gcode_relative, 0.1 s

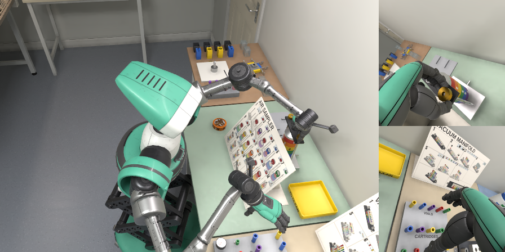R 475 -213 248, 0 0 -100, 100 0 0, 96, tips 15 -12 123, 21 106 124, 4 106 125, -13 107 122, -28 104 102. L 595 216 224, 0 1 -100, -15 -99 -1, 25, tips 15 -25 125, 24 -65 126, 6 -65 126, -10 -40 66, -22 -39 60. Base. Camera 336 -745 1188, -16 67 -72, 97 25 2

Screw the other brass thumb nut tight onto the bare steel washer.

T2 G91 G1 X0.0 Y0.0 Z0.0 A0.0 B0.0 C0.0 S8.3
T2 M100 (thumb) 1.0 -6.7 -1.6
T2 M100 (index) -0.5 3.2 -0.5
T2 M100 (middle) -0.1 2.7 -0.8
T2 M100 (ring) 0.0 0.0 -1.5
T2 M100 (little) 0.4 -0.5 -1.0
